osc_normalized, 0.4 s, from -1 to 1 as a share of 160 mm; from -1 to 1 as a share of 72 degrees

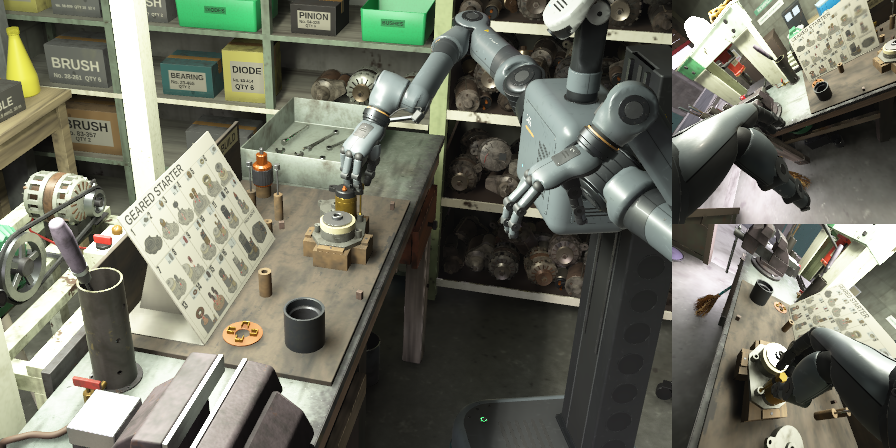R 477 -150 964, 3 3 -100, 73 68 5, 19, tips 17 29 124, 25 65 124, 6 65 125, -13 40 66. L 248 422 1176, 0 1 -100, -100 0 0, 96, tips 17 13 122, 29 -106 123, 6 -107 125, -18 -107 121. Base. Camera 677 1584 1848, -7 -87 -49, -100 8 -1

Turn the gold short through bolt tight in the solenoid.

[0.007, -0.012, -0.004, -0.007, 0.000, 0.329, 0.61, 0.000, 0.000, 0.000, 0.000, 0.000, 0.000, 0.000, 0.000, 0.000, 0.001, -0.002, 0.006, 0.000, 0.000, 0.000, 0.000, 0.000, 0.000, -1.00, 0.000, 0.000, 0.000, 0.000, 0.000, 0.000, 0.000, 0.000, 0.000, 0.000, 0.000, 0.000, 0.000, 0.000, 0.000]
